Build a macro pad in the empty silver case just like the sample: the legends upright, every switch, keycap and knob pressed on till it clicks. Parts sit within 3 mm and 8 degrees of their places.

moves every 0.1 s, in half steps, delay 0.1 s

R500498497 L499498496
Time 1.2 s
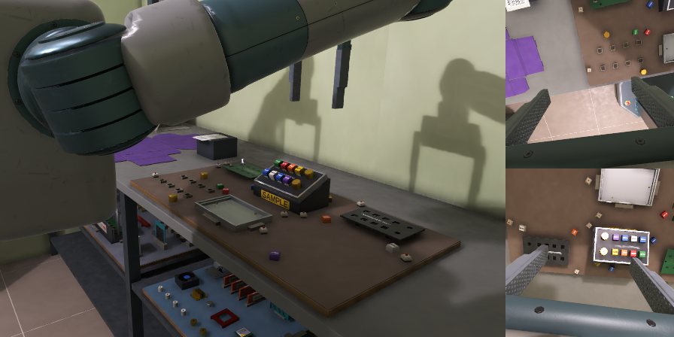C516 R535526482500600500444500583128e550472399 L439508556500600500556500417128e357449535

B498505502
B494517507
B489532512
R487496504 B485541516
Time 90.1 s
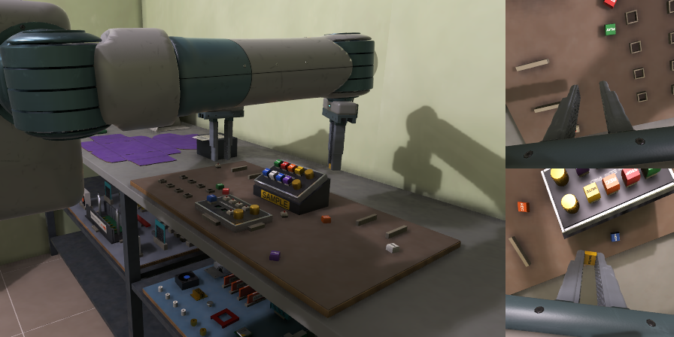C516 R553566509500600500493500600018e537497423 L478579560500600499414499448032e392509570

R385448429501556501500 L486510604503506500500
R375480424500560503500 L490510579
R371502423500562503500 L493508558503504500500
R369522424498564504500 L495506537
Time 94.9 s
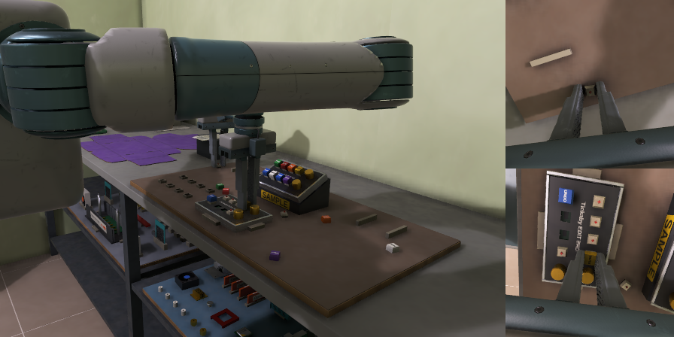C516 R499587478500600500579500561018e544505408 L475592581500600500412500452022e390516570

hold
R500498497500500500510
R500498497500500500507
L497496497500500500497
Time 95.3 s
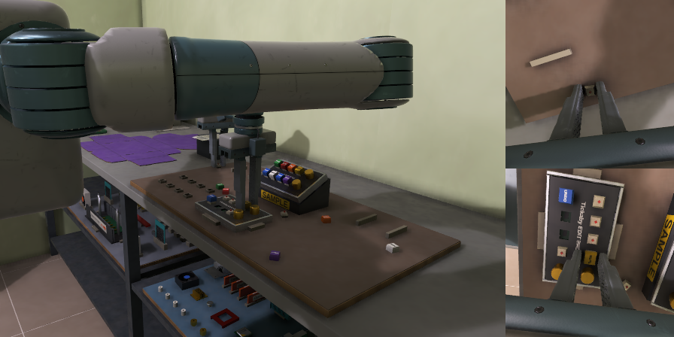C516 R499587478500600500579500561025e544505408 L475592581500600500412500452022e390516570

R499488499e500488500
R501476499 L499496499500500500497
R514466501500508500500
R533466500500516500500 L500498497500500500496
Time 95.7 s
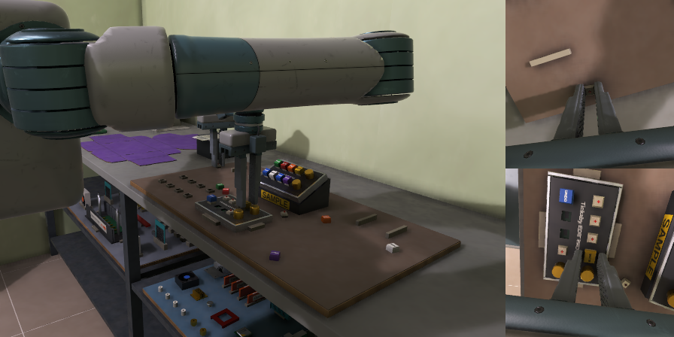C516 R499584478500600500580500560025e544502407 L475591581500600500412500452016e390516570

R559474500500534500500
R579486501500548500500 L500496497500500500492
R585496502500554500500 L500488497500500500492
R578502503500552500497 L500476497500500500493e507488499
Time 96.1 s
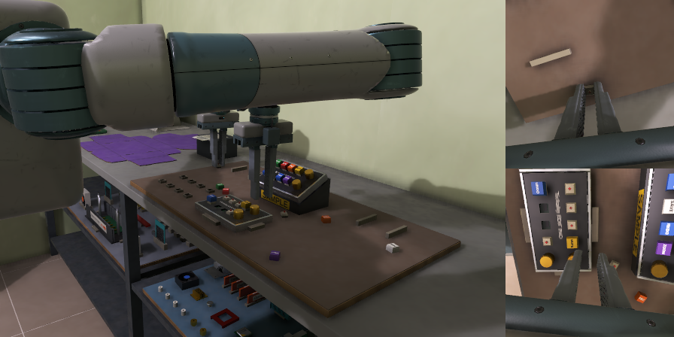C516 R511581479500600500592500540025e546501402 L475591581500600500412500452014e390515570

R561504502501542499500 L497460497e506480500
R544504501501530499500 L497446497e506474500
R528504499501520499500 L497446497e506478500
R518502500501512499500e500504497 L500452497e507480499
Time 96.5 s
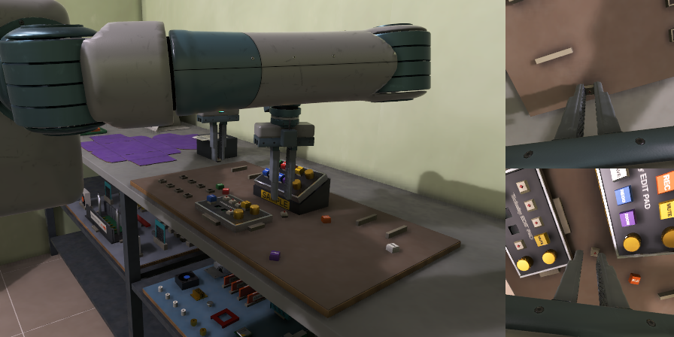C516 R520581479500600500598500520022e547501400 L475584581500600500412500452014e390511570

Re500506500 L500466497
L500478497
hold
R499498496500500500500
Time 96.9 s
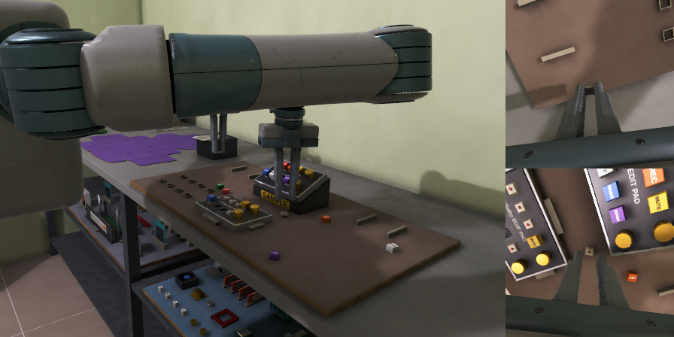C516 R521582480500600500599500517022e547501399 L475579581500600500412500452014e390509570

hold
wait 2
R499512499
R500526500
R499538499
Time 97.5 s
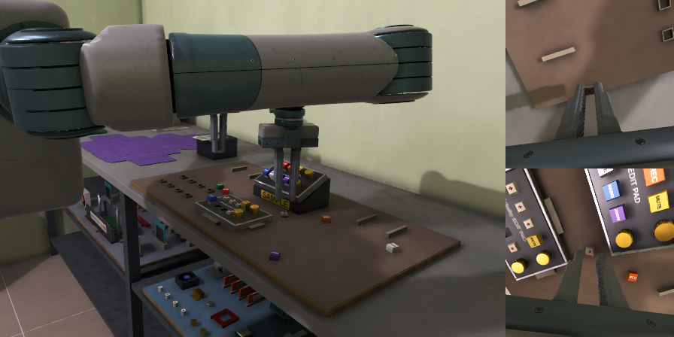C516 R521583479500600500599500517022e547502399 L475579581500600500412500452014e390509570

R500540497
R500534497
R500526497
R499518499
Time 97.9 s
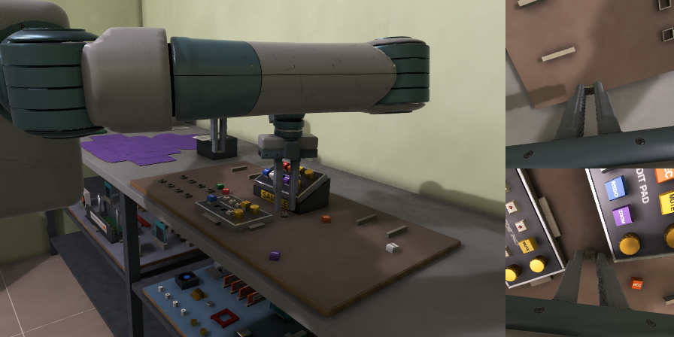C516 R521589479500600500599500517022e547506400 L475579581500600500412500452014e390509570

R500512497
hold
R500500497
hold
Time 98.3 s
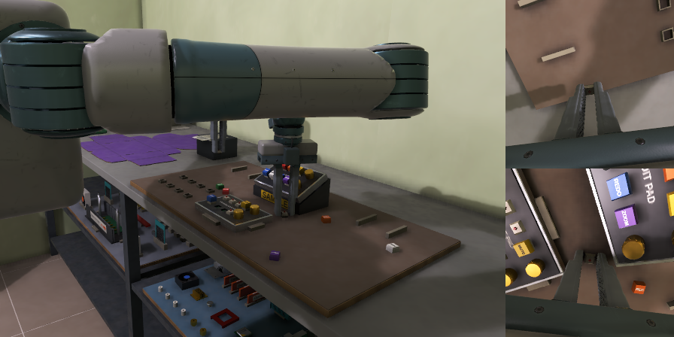C516 R521592479500600500599500517022e547507400 L475579581500600500412500452014e390509570

hold
R499498499500500500497
hold
R500498497500500500497
hold
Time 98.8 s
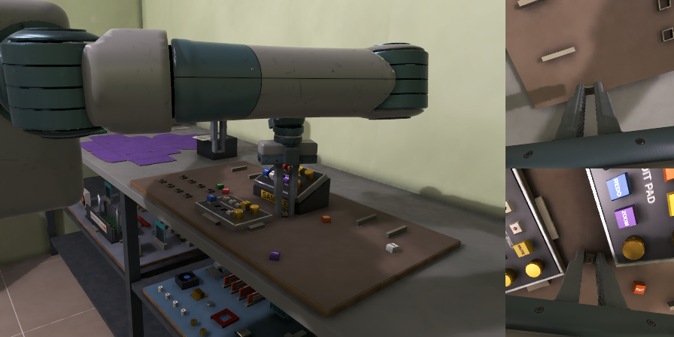C516 R521592480500600500599500517016e547507400 L475579581500600500412500452014e390509570

R500498497500500500495
hold
R497490497500500500492
R496478496500500500493
R489458494500498500493
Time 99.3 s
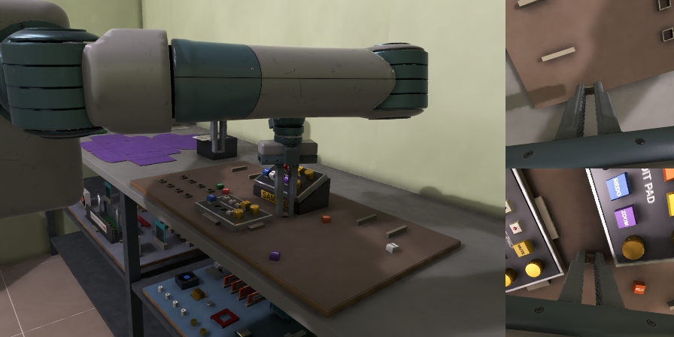C516 R521591479500600500599500517015e547507400 L475579581500600500412500452014e390509570

R481438493500494500500
R454428493500482500500
R421428493500468500500
R393442492500456500500e485458535
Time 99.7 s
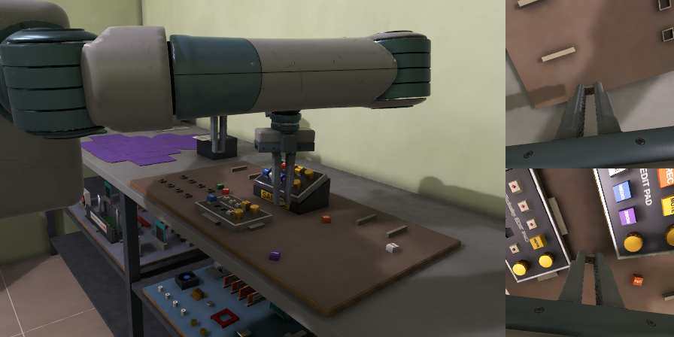C516 R516581479500600500597500523015e547500401 L475579581500600500412500452014e390509570

R382458491500452500500e481468547
R384476491499454501500
R398490492499460501500
R417500491499470501500
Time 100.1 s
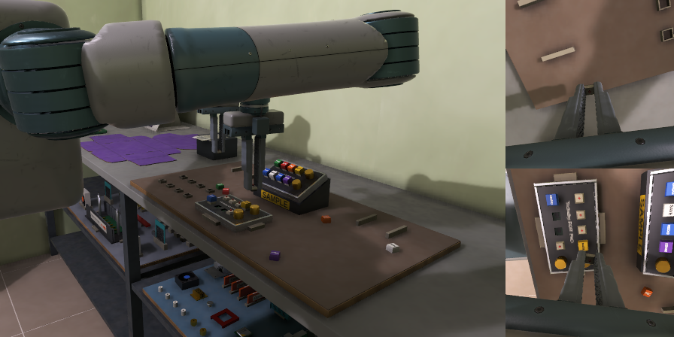C516 R497574478501600500588499548015e543496409 L475579581500600500412500452014e390509570

R437504493501478501500
R456504494501484501500
R472504496501488501500
hold
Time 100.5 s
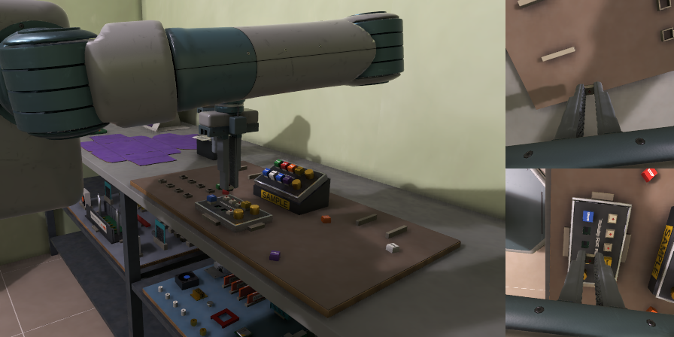C516 R487575477500600500580499559015e541496414 L475579581500600500412500452014e390509570

R493500498
R497498497
hold
hold
hold
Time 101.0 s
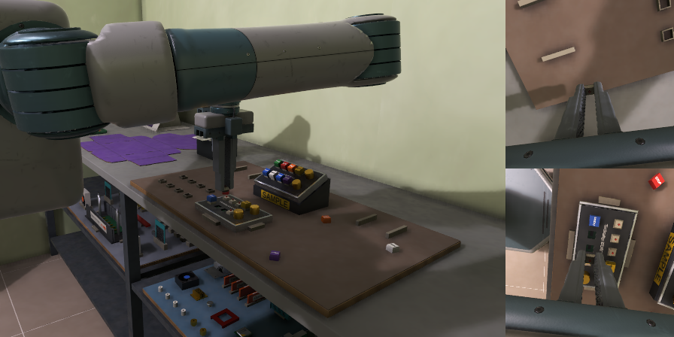C516 R485575477500600500579500561015e541497414 L475579581500600500412500452014e390509570

R500512497
R499526499
R499542499
R499546499
R500544497500500500500
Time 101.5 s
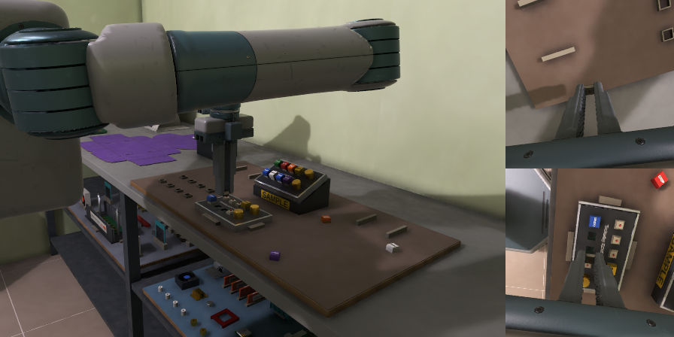C516 R485580477500600500579500561015e541501415 L475579581500600500412500452014e390509570

R500536497
R500528497
R499520496
R497516497
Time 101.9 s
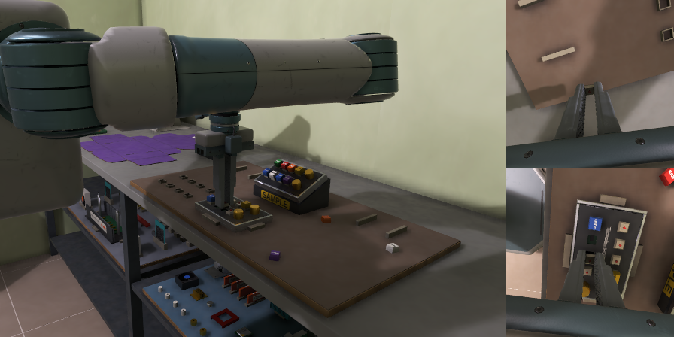C516 R485587477500600500579500561015e541505415 L475579581500600500412500452014e390509570

R499514499
R500518497
R500518497
R500520497
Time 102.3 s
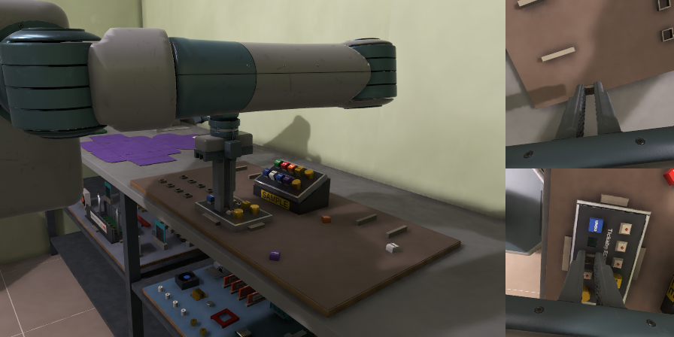C516 R485588477500600500579500561015e541506415 L475579581500600500412500452014e390509570

R500524497
R500518497
R500510497
R500506497
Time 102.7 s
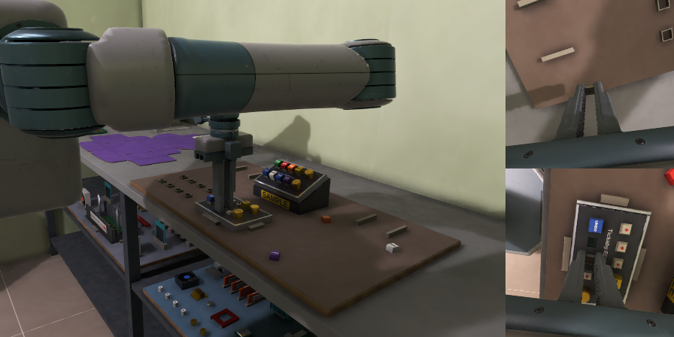C516 R485589477500600500579500561015e541506415 L475579581500600500412500452014e390509570

R500500497e500494500
hold
hold
hold
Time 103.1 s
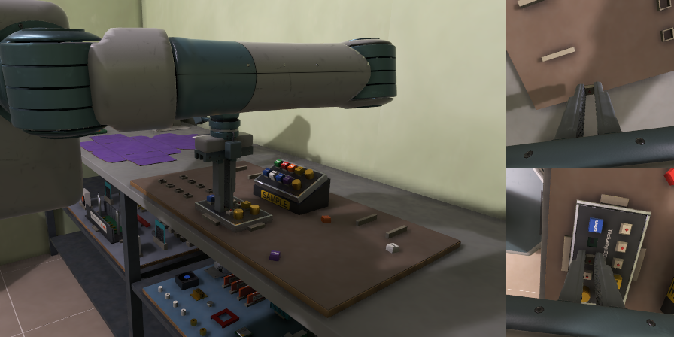C516 R485589477500600500579500561015e541505415 L475580581500600500412500452014e390509570

R500500497500500500510 L501496483
R500496497500500500508 L502494466503498500500
R499484496 L502494439
R502468493501500499512 L504492415500496500500
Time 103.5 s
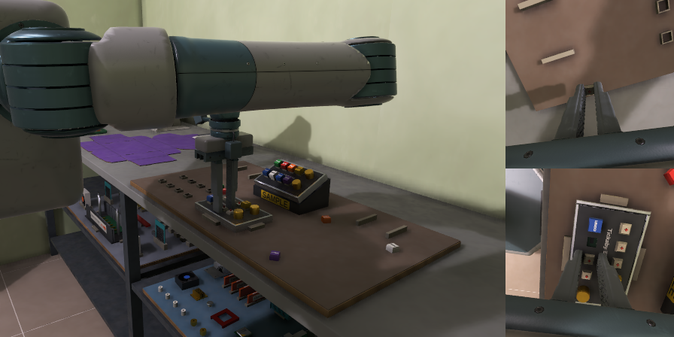C516 R485588477500600500579500561023e541505415 L475579578500600500412500452014e390509570

R510452478501496499500 L506490387499494501500
R524448454500490500500 L508490366497494500500
R542458419500476500500 L507490353499494501500
R560474387500462500500 L508490347499494501500e541496492
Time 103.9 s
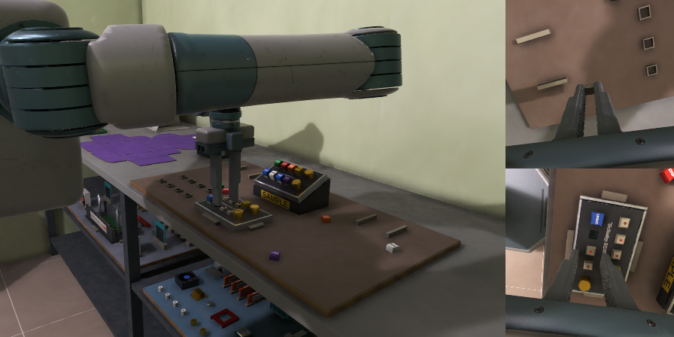C516 R488581473500600500577500564035e544500408 L476578560500600501414501449014e392509570

R569490368500450500500 L509490346499494501500e552494488
R572500362499446501500 L509490346499494501500e563492486
R569506368497446500500 L508492347499494501500
R566512376497450500500 L508494347497492500500
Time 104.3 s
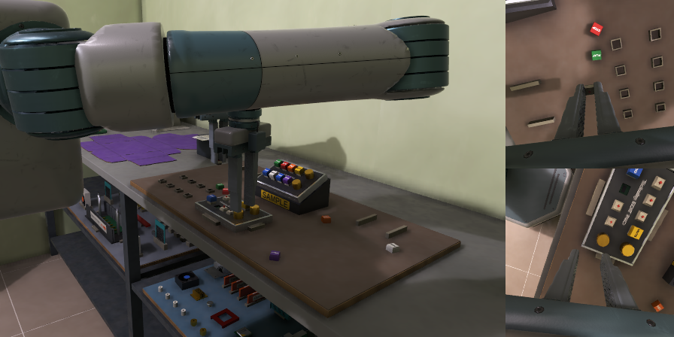C516 R499579452500600501556499583035e551499381 L478577534500600501416501446014e402508567

R556514392499456499500e506508363 L509494349497492500500
R547514406499462499500 L508494350497494500500
R535510428499470499500 L507494356499494501500
R525508447499478499500 L506496363500494500500
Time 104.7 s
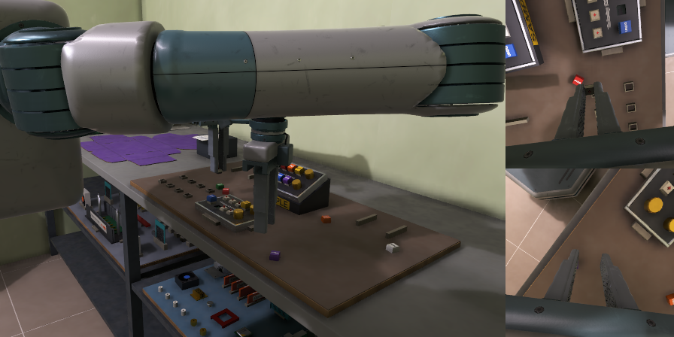C516 R509582434500600501533499594035e551501359 L480576509500600500418500442014e417508562

R516506467497486500500 L505496380
R509504481 L504496400499496499500
L501498424
R500500497500498500500 L500498443
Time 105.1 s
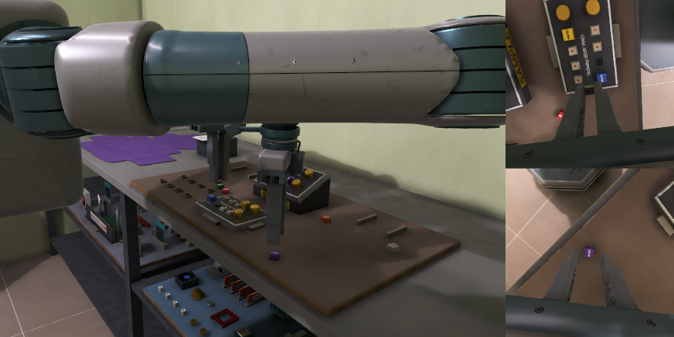C516 R512583428500600500525500597035e551502354 L481575489500600501420501440014e430508555

L499498463499498501500
L500498476
R497498500
hold
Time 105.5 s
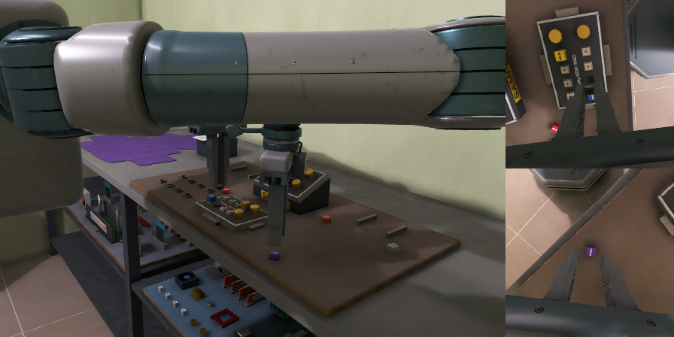C516 R512583428500600500524500597035e550502353 L481575482500600500421500439014e434508552

hold
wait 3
R496498501 L494500503
R494498503
hold
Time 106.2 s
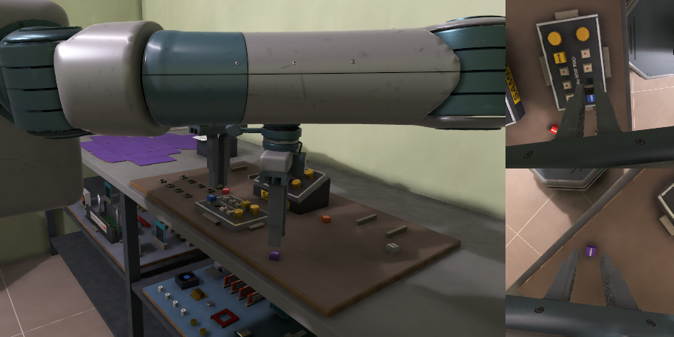C516 R512583428500600500524500597035e550502353 L481575482500600500421500439014e434508552

hold
hold
hold
R499500501 L499512501
L499526501
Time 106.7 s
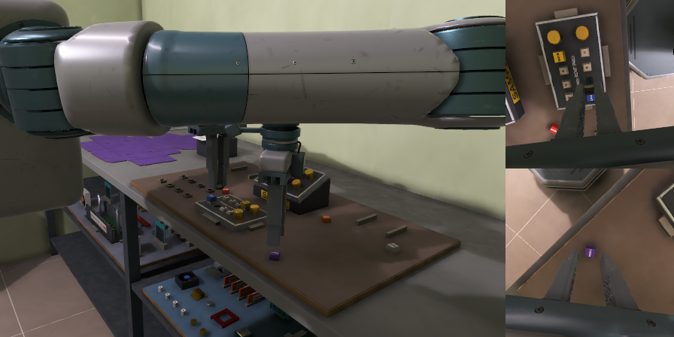C516 R512583428500600500524500597035e551502354 L481576482500600500421500439014e434509552

R499504501 L499540501e497522503
R497506500500498500500 L499546501
R497510500500496500500 L497544500
R497510500 L497536500
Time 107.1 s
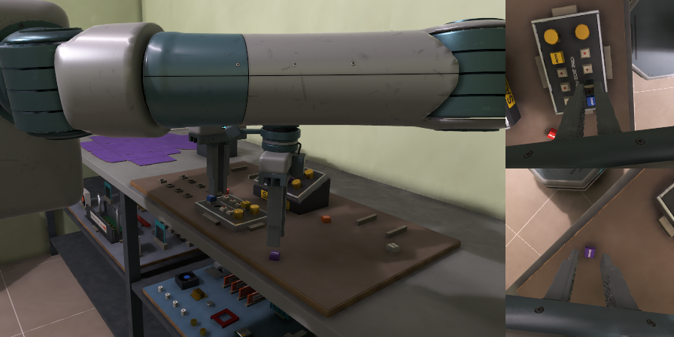C516 R512584428500600500524500597035e551503354 L481582483499600500421500439014e433513552

R499514501500496500500 L497526500
R499514501 L499520499500500497500
R499516501 L499516499
R497516500 L497514500
